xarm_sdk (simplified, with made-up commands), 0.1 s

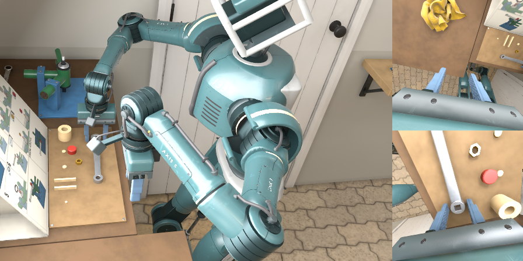R 394 -174 17, 0 0 -100, 100 -4 0, 43. L 356 280 294, 0 0 -100, 1 -100 0, 56. Base. Camera 496 950 1040, -27 -72 -64, -96 22 16
right.set_servo_cartesian([394.1, -173.5, 16.5, -179.8, 0.2, 87.4])
right.set_gripper_position(333)
left.set_servo_cartesian([355.5, 280.1, 293.6, 179.8, -0.2, 0.5])
left.set_gripper_position(429)
base.move(0.0, 0.0, 0.0)

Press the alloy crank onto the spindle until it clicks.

right.set_servo_cartesian([394.3, -173.4, 14.7, -179.9, 0.2, 87.5])
left.set_servo_cartesian([355.4, 280.1, 293.6, 179.8, -0.2, 0.5])
base.move(-0.1, -0.1, 0.0)
